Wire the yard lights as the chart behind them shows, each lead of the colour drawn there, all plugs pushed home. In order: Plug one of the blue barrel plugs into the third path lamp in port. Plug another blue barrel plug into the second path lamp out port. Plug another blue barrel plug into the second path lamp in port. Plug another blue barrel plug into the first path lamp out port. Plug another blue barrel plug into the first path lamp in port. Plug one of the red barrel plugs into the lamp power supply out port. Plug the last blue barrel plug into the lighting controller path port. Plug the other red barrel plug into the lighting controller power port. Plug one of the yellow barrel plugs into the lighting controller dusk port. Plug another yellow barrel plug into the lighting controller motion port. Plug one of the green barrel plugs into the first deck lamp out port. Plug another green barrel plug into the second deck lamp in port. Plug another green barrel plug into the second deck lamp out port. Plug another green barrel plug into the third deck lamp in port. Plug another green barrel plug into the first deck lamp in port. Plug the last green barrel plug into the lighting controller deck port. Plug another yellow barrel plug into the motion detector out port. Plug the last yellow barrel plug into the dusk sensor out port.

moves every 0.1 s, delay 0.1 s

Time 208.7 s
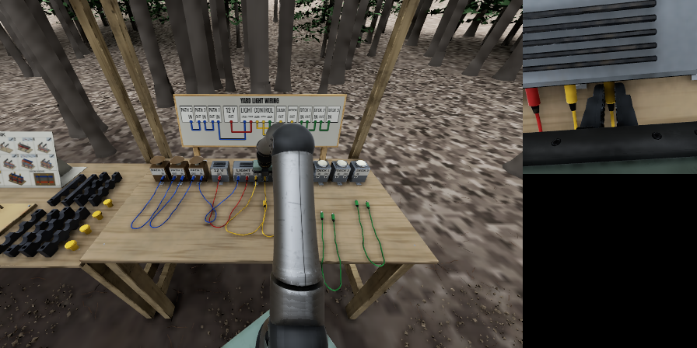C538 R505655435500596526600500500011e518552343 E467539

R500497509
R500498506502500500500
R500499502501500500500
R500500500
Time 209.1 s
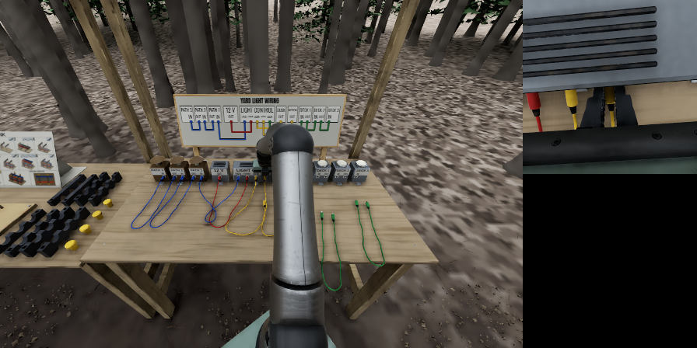C538 R505655436500597526600500500011e518553344 E467539

R500500499501500501500
hold
R500500500500500500500
hold
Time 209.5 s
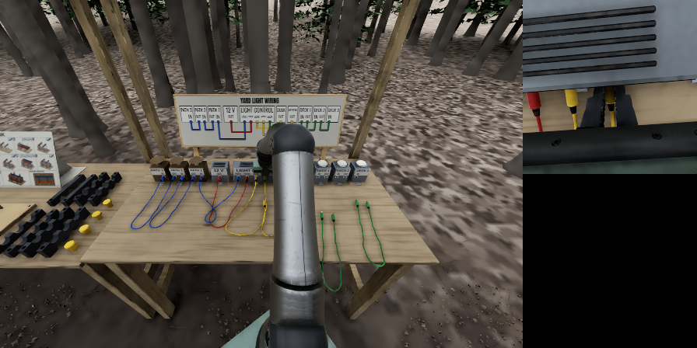C538 R505655435500596527600500500011e518552343 E467539

hold
R500500499500500500515
hold
hold
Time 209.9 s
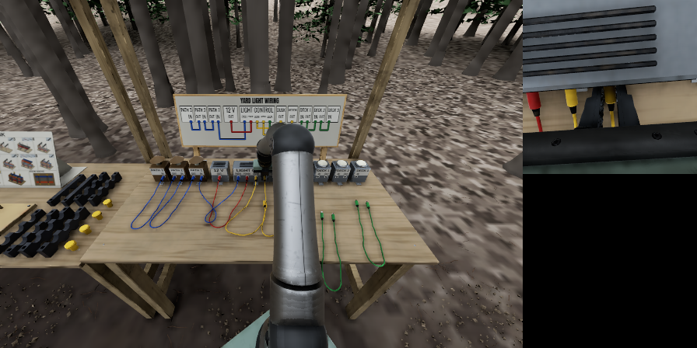C538 R505655435500596526600500500026e518552343 E467539

hold
R500496499
R501489496
R509485489
R523485479
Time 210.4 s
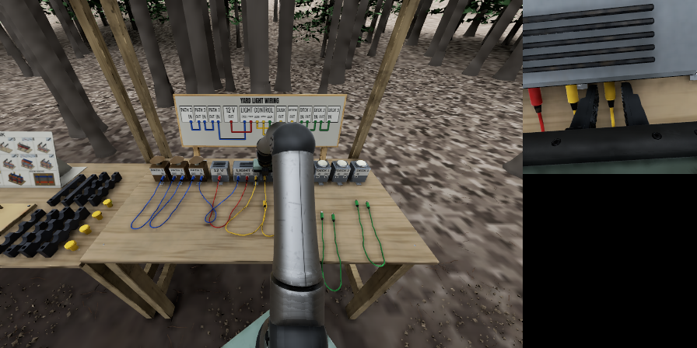C538 R505653434500596526600500500026e518551342 E467539

R534489473
R539494470499502500500
R541498469499503500500
R542498469500503500500
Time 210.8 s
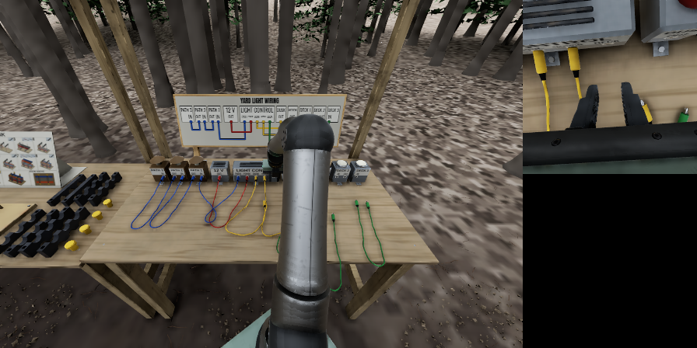C538 R518648423500596526600500499026e524542332 E467539

R543498469500504500500
R543500469499504500500
R542501470499504500500
R542503470500504500500
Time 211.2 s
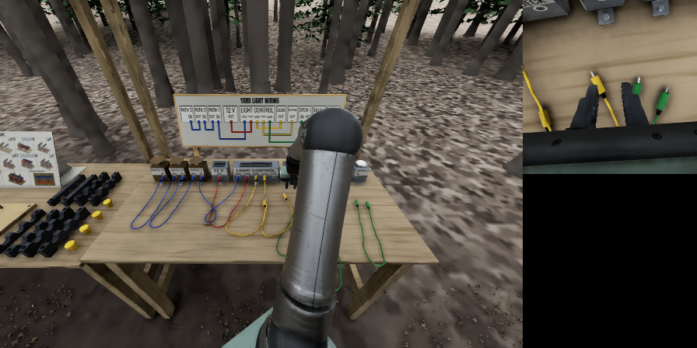C538 R537648410501597526600500494026e532536323 E467539

R542504469500504500500
R542505469500505500500
R542505470500505499500
R542505470499504499500e518497485
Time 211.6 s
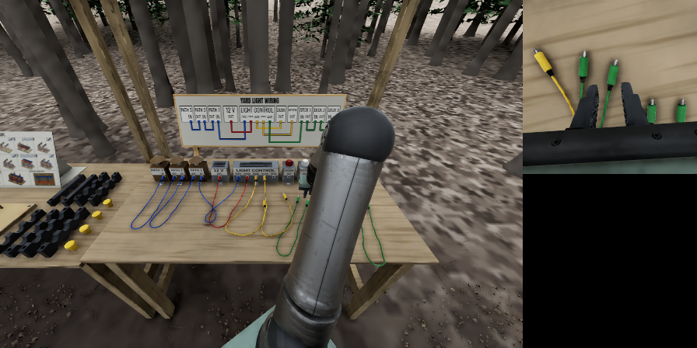C538 R556649396503596526599501487026e538533315 E467539

R539505471499504500500e518499486
R535505475500504500500
R526504481500503500500
R518502487500503500500
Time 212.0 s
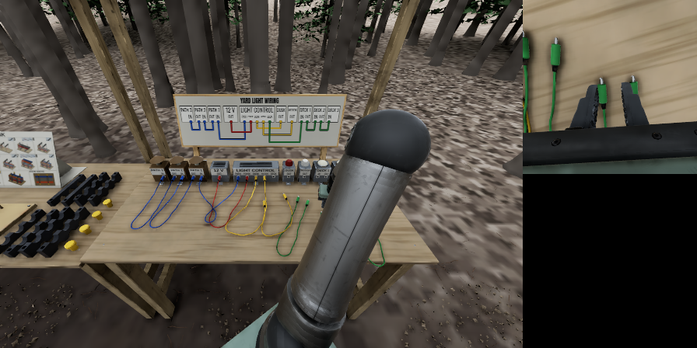C538 R573651384505597526598500481026e545532309 E467539

R510501492
R504501497
hold
hold
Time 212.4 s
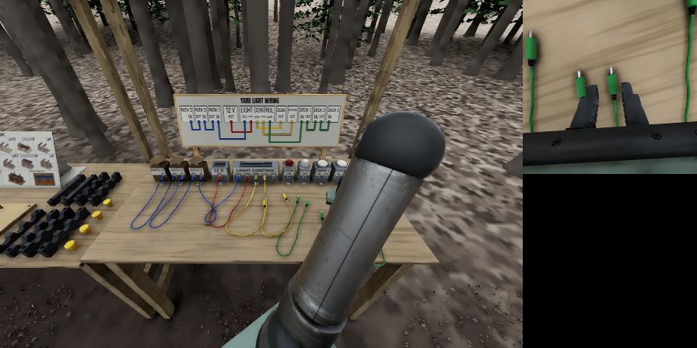C538 R578652380506596526598500478026e547532307 E467539

hold
R501506499
R502514499500499500500
R502521499
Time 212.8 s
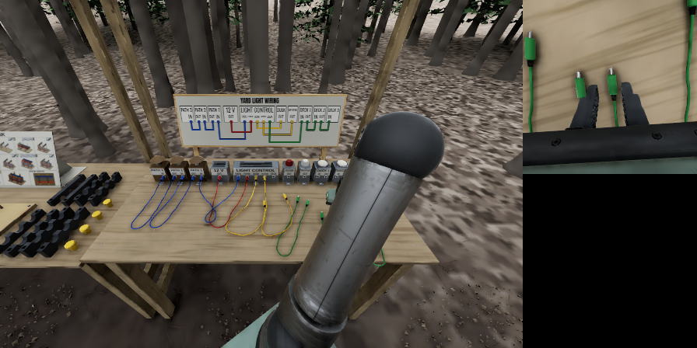C538 R578653380506597526598500478026e548533307 E467539

R501523499500499500500
R500518500
R500511500500499500500
R500505500
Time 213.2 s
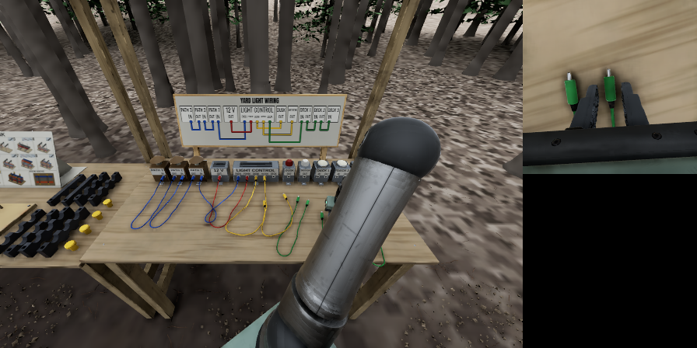C538 R579662380505597525598500480026e551536312 E467539

hold
hold
R500500500500500500474
hold
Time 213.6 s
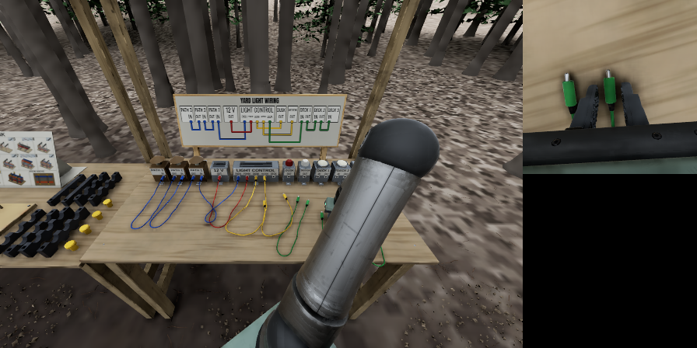C538 R579663380505597525598500480026e552537312 E467539

hold
hold
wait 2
R500493500
R500486503
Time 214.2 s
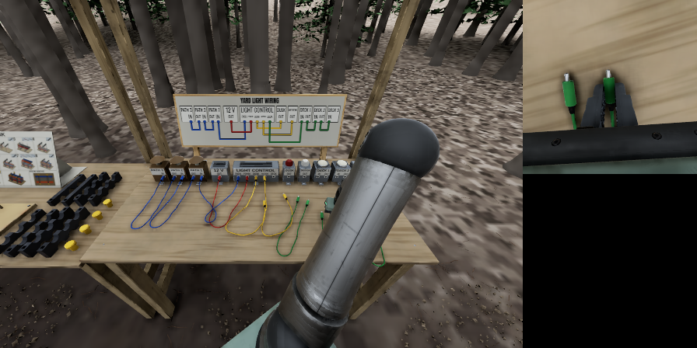C538 R579663380505597525598500480011e552537312 E467539

R501481515500499500500
R503481529500497500500
R505487540500496500500
R506495546500495500500
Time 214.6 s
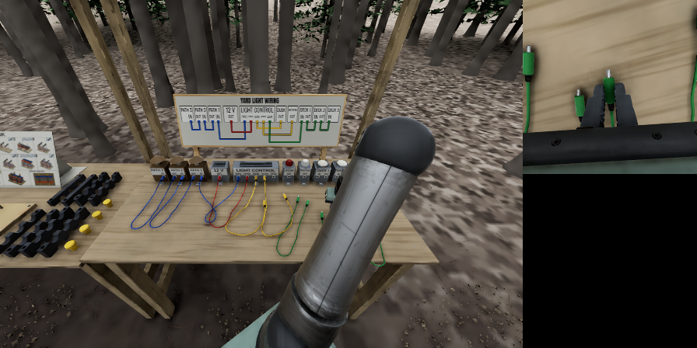C538 R580655388504597525599500483011e551536312 E467539

R506499549500495500500
R506499549500495500500
R506499548501495500500
R506500547501494500500
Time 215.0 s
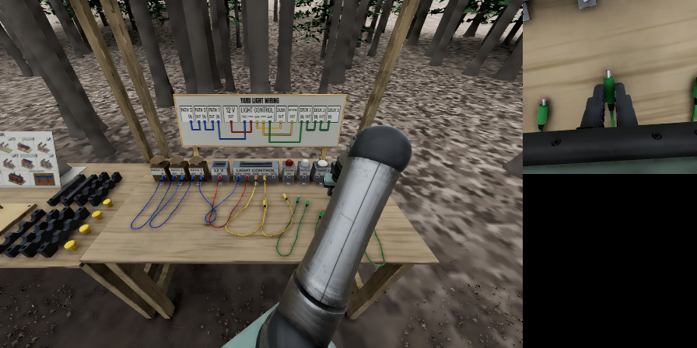C538 R582654410502597525600500491011e554545324 E467539

R505501542501495499500
R503501536501496499500
R502501525500496500500
R502501515500497500500
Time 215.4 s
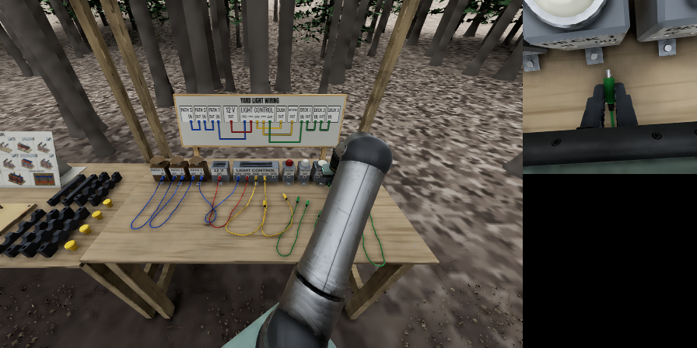C538 R584655427501597526600500498011e557556335 E467539

hold
R500500502
hold
hold
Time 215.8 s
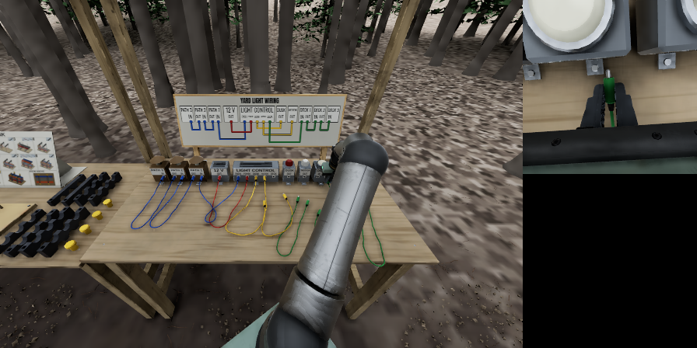C538 R584655430500597526600500500011e558559338 E467539

hold
hold
hold
hold
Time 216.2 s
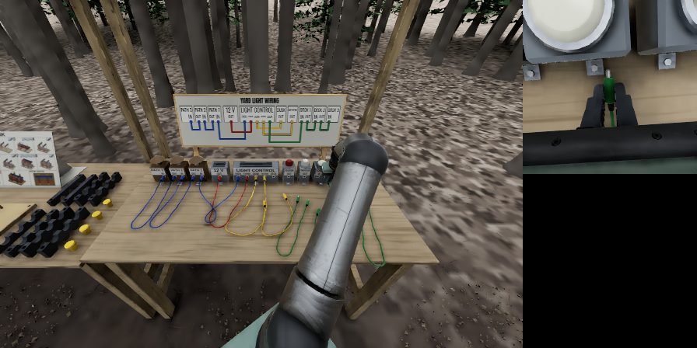C538 R584655430500597526600500500011e558559338 E467539

hold
hold
R501500503501500500500
R501500507502500500500
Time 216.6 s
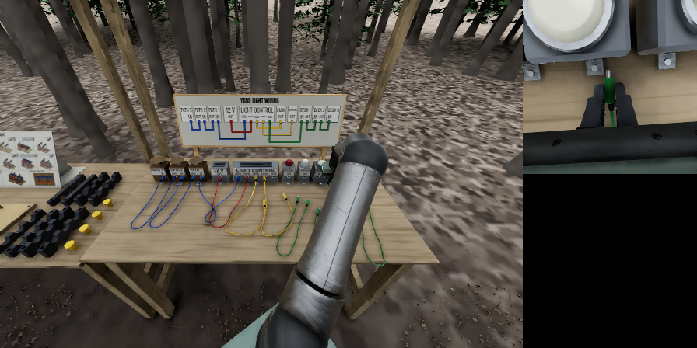C538 R585655430500597526600500500011e558559338 E467539

R501501509
R500500509
R499499510501500500500
R499499511502500500500
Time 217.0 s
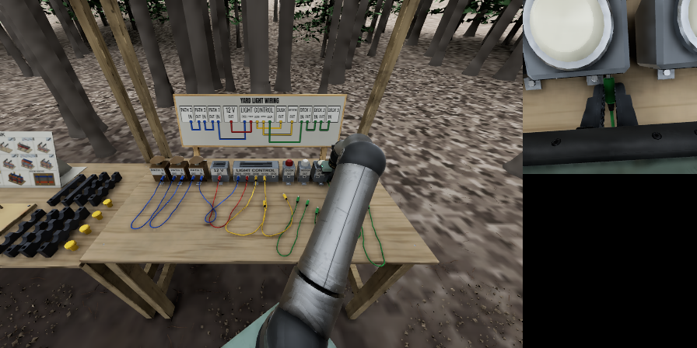C538 R585655434500596527600500500011e558561339 E467539

R498498512503500500500
R497497513503499500500
R497497511503499500500
hold
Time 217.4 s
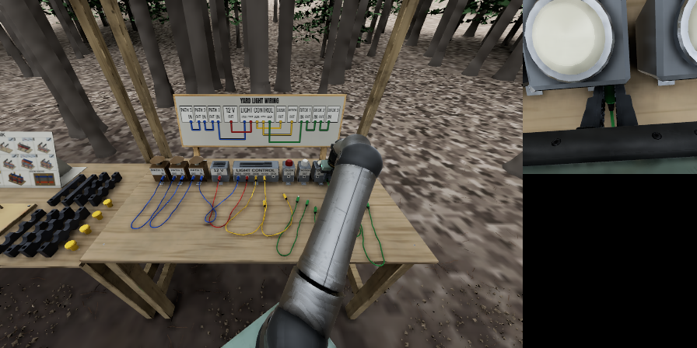C538 R585655436500596527600500500011e558563342 E467539

R498498507503500500500
R499499503502500500500
R500500501501500500500
R500500500
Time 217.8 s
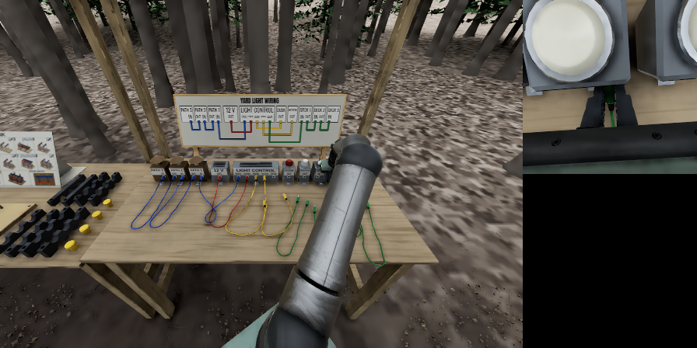C538 R585655435500596527600500500011e558563341 E467539

hold
hold
R499500500500500500515
hold
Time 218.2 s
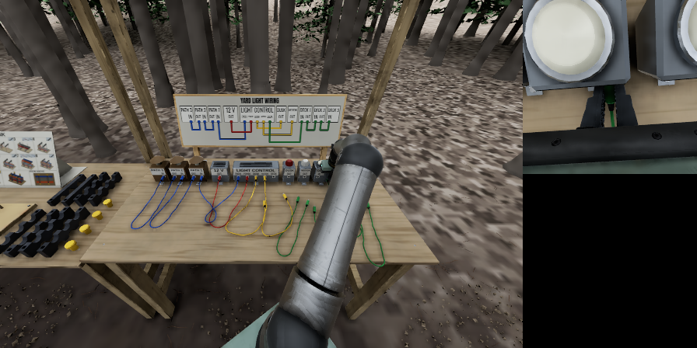C538 R585655435500596527600500500014e558563341 E467539

R500500500
hold
R500497499
R500491496
R496486488
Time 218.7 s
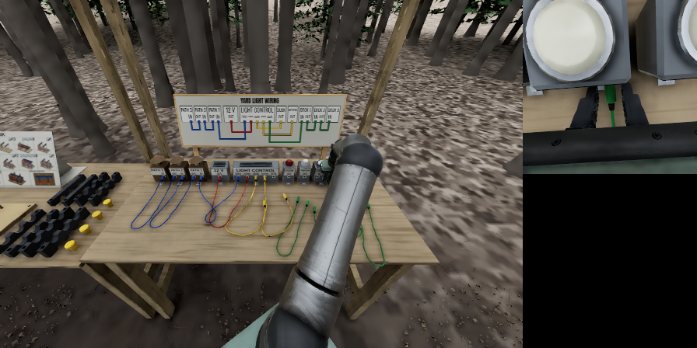C538 R585655435500596527600500500026e558562340 E467539

R489484477500501500500
R482486468500503500500e491468474
R478492462500504500500
R477498459499504500500
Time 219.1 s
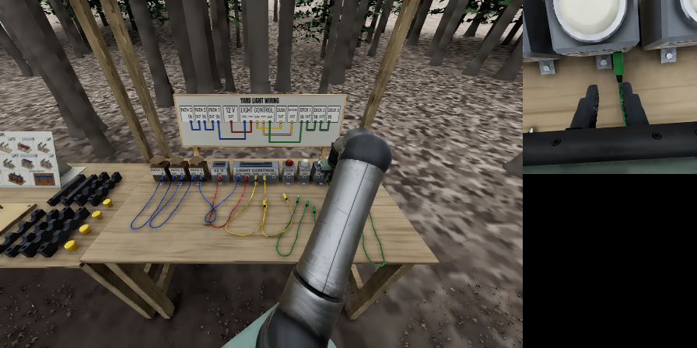C538 R580648426501596528600500498026e555552333 E467539

R475501458499505500500
R476504459499505501500
R477506459499505501500
R479508463499505500500
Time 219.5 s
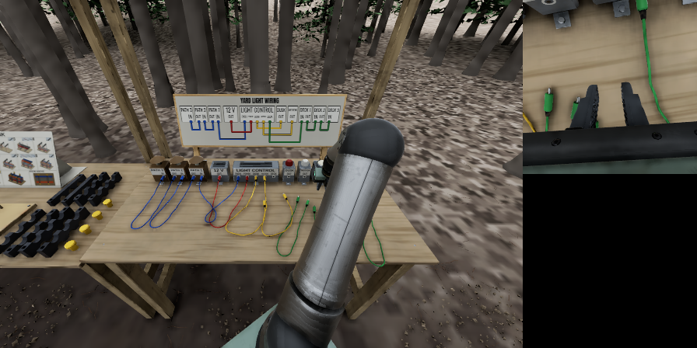C538 R570649408503596527600500491026e547540321 E467539

R481507468499505500500
R486506476499505500500
R491504484499504500500
R494502491499503500500
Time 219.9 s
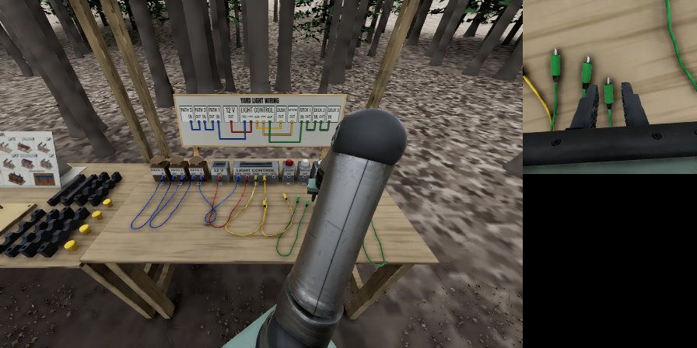C538 R562652393505596526599500483026e540534314 E467539

hold
hold
hold
hold
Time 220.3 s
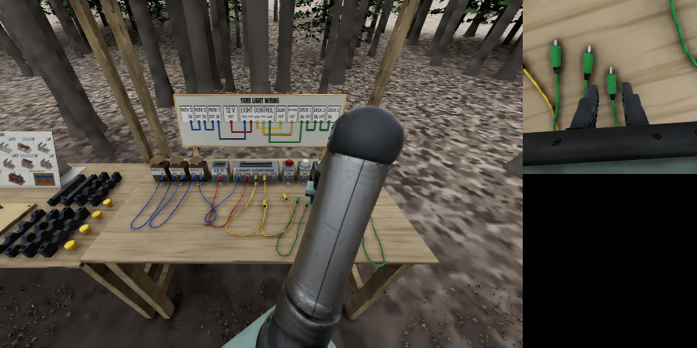C538 R560652391506597525598500480026e539533313 E467539

R500507500
R501514500
R501521500500501500500
R501523499
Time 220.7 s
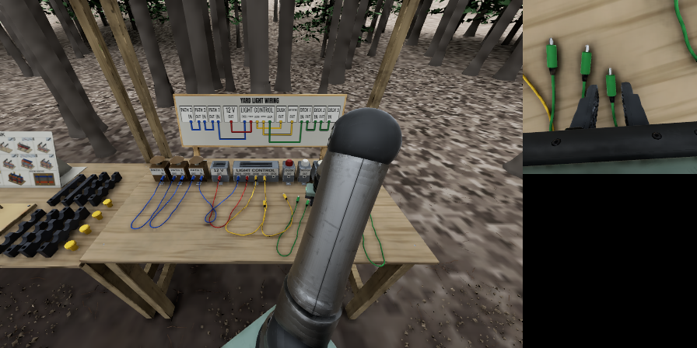C538 R561656391506597525598500480026e540534315 E467539

R501518500500501500500
R501511500
R500505500
hold
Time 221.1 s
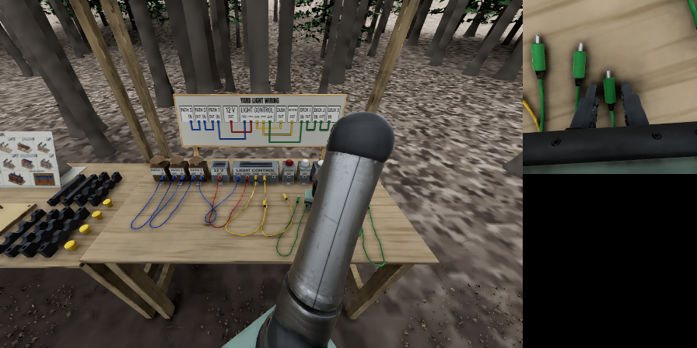C538 R561663391506597525598500479026e541537320 E467539

R500500500
R500500500500500500474
hold
hold
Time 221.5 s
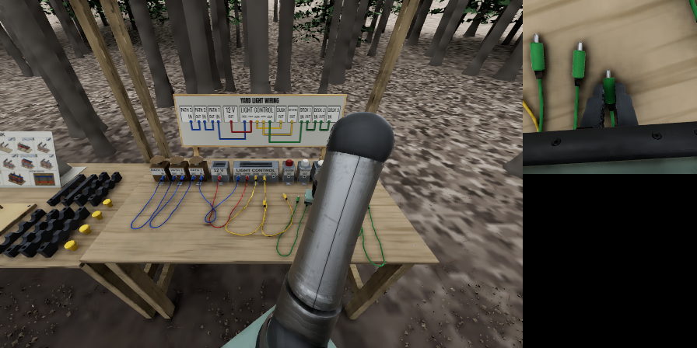C538 R561663391506597525598500479011e541537320 E467539

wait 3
R500493500
R501484501
R504473504500499500500
R510467510500498500500
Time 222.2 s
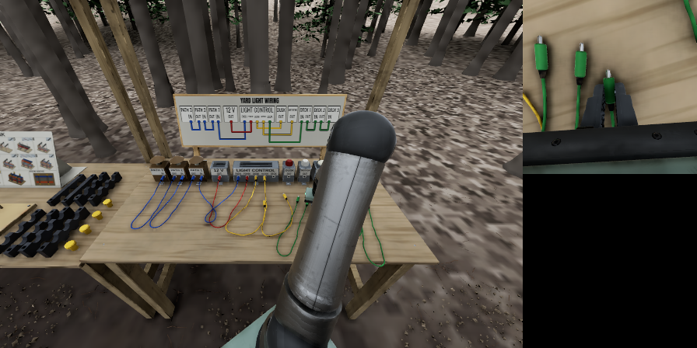C538 R561660391506597525598500479011e541536318 E467539

R520476520500497500500
R530489530500496500500
R535497535500495500500
R536498535500495500500
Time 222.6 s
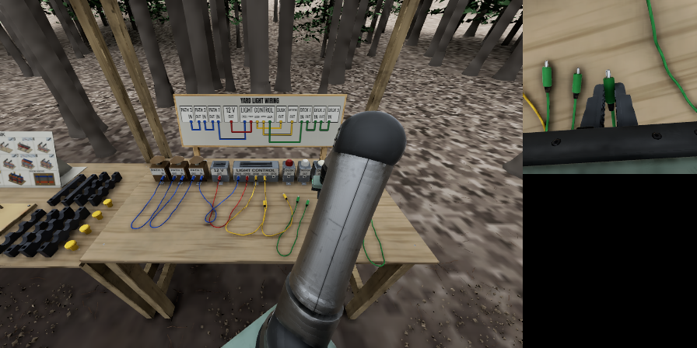C538 R569650399505597525599500483011e544537318 E467539

R535499535500495500500
R535500535501495500500
R535500535501495500500e526530520
R534501534501495500500e525533520
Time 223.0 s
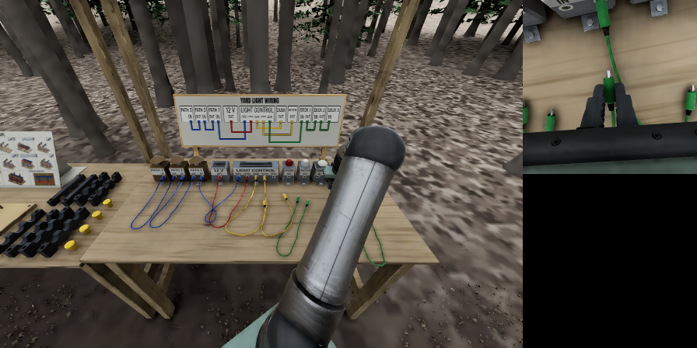C538 R585649415502597525600500491011e555548327 E467539

R529506529501496500500e520532519
R523511523500496499500
R514513515500497499500
R506512508501498500500
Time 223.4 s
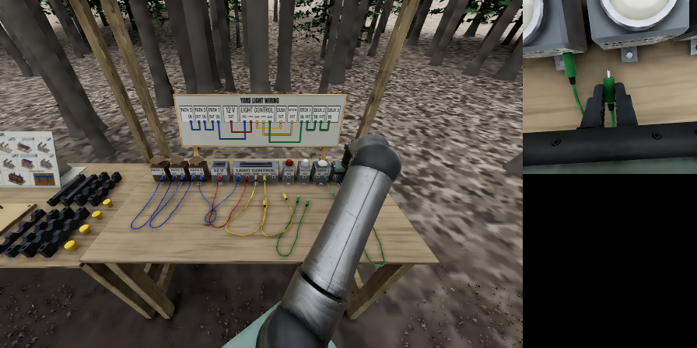C538 R598652428500597525600500498011e564562336 E467539

R502506503501499500500
hold
hold
hold
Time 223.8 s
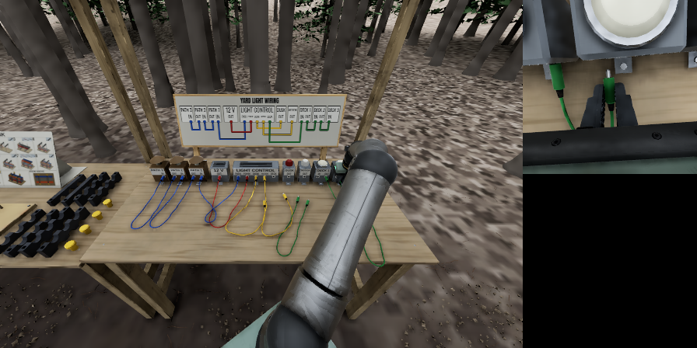C538 R599655430500597526600500500011e565566338 E467539

R500499503
R499499506501500500500
R499500508
R500500509
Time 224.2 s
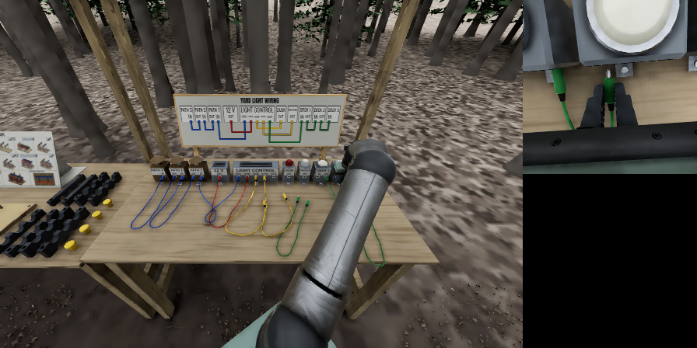C538 R599655432500596527600500500011e565566338 E467539

R500500510501500500500
R498499511
R498498512502499500500
R497498514504499500500
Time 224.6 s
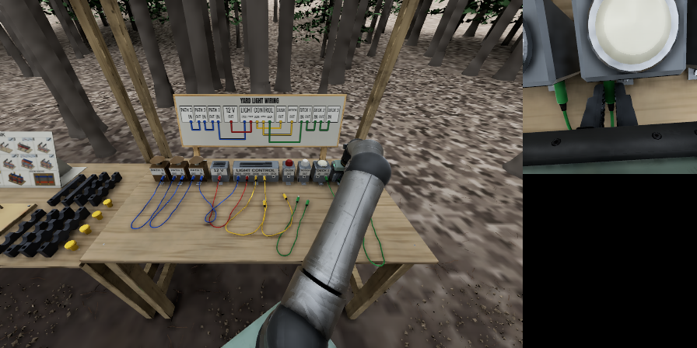C538 R599655435500597526600500500011e565569341 E467539

R497497511
hold
R498498506503500500500
R499499502502500500500
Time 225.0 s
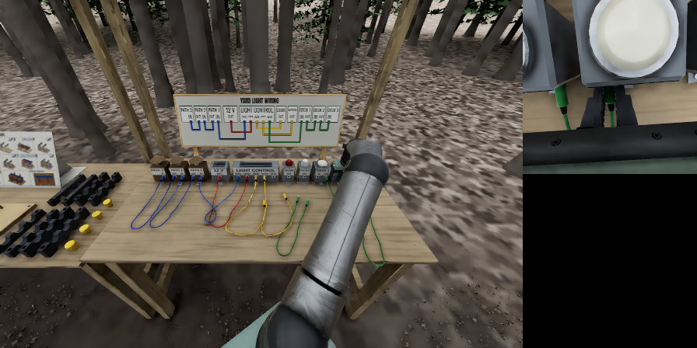C538 R599655436500596526600500500011e565570342 E467539

R500500501501500500500
R500500500
hold
R499500500500500500500
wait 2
R500500500500500500515
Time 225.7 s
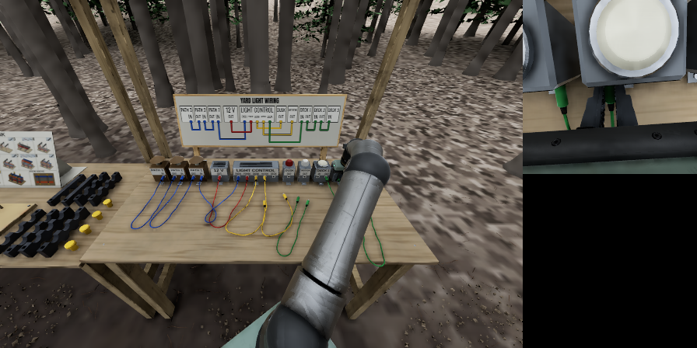C538 R599655435500596527600500500011e565569341 E467539

hold
hold
hold
R500496498
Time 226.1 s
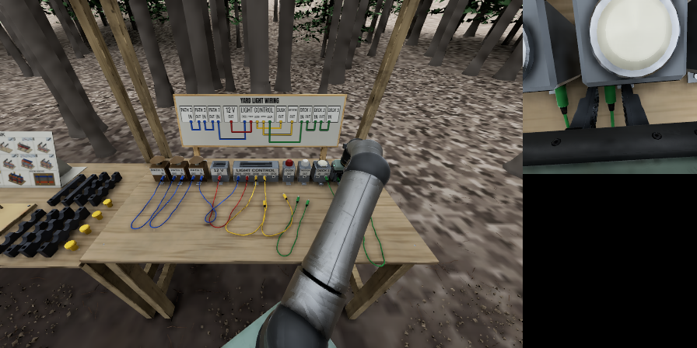C538 R599655435500596527600500500026e565569341 E467539

R501489494
R505486483500501500500
R511488467500504500500
R517494454500507500500
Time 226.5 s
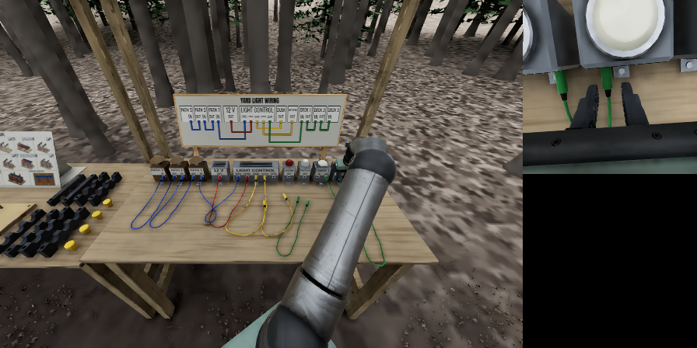C538 R601651430501596527600500499026e565565338 E467539

R519501449500509500500
R519505452499509501500
R517505457499509501500
R513504466499509500500
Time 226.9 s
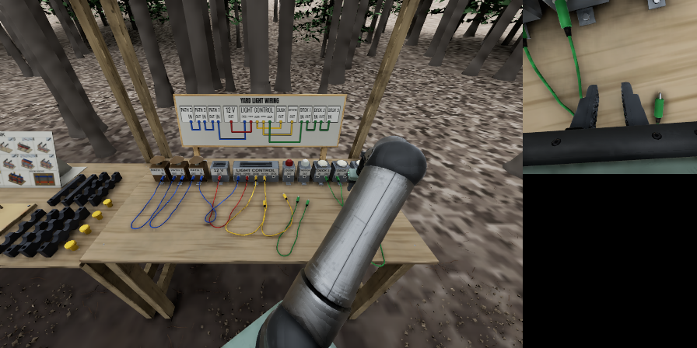C538 R609651409504596526599500485026e566553326 E467539

R508502477499508500500
R505501487499505500500
R503501495500502500500
hold
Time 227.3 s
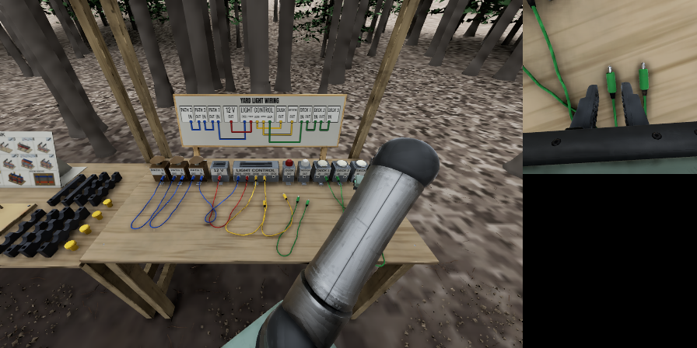C538 R612652400506597525597500476026e566549321 E467539

hold
hold
R500507500
R500514501500499500500
R500520501500498500500
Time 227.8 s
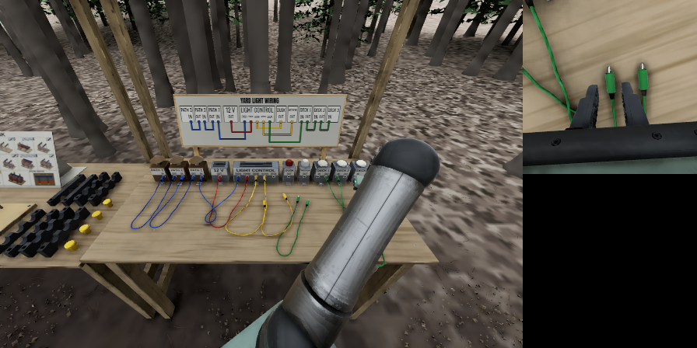C538 R613653400506597525597500476026e566550321 E467539

R500523501
R500519501
R500512500
R500505500
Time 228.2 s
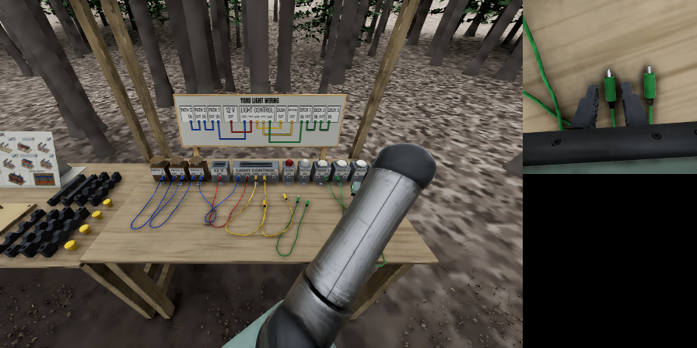C538 R612662400506597525597500477026e569554323 E467539

hold
hold
R500500500500500500474
hold
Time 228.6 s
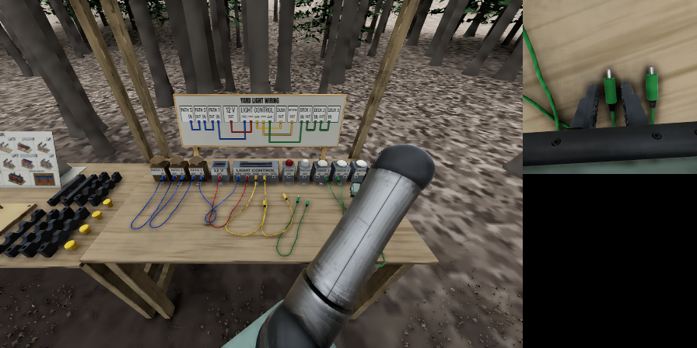C538 R613663400506597525597500477026e569554324 E467539

hold
hold
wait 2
R500493500500499500500
R500485503500498500500
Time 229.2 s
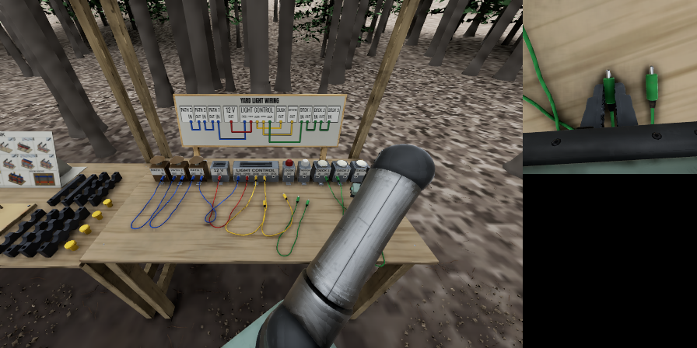C538 R612663400506597525597500478011e569554324 E467539

R499480515500496500500
R497481530500494500500e501508509
R496488542500493500500e504519518
R496495546500492500500
